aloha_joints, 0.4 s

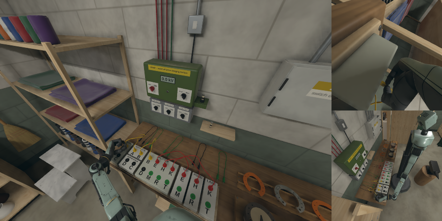R joints 17 21 67 -82 -60 4, 601 -401 87, -40 -90 -18, 92 -40 0, 0, tips 21 44 129, 25 66 131, 8 52 81, -13 48 73. Torso joints 645. Base. Head -62 38. Camera 69 -75 839, 37 -70 -62, -88 -47 0
[0.289, 0.367, 1.173, -1.425, -1.043, 0.064, 0.00, 0.021, 0.044, 0.129, 0.025, 0.066, 0.131, 0.008, 0.052, 0.081, -0.013, 0.048, 0.073, 0.645, 0.000, 0.000, 0.000, -1.083, 0.664]

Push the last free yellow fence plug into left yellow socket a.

[0.288, 0.364, 1.195, -1.413, -1.049, 0.037, 0.11, 0.021, 0.034, 0.129, 0.023, 0.080, 0.130, 0.008, 0.052, 0.088, -0.013, 0.048, 0.078, 0.646, 0.000, 0.000, -0.001, -1.082, 0.664]
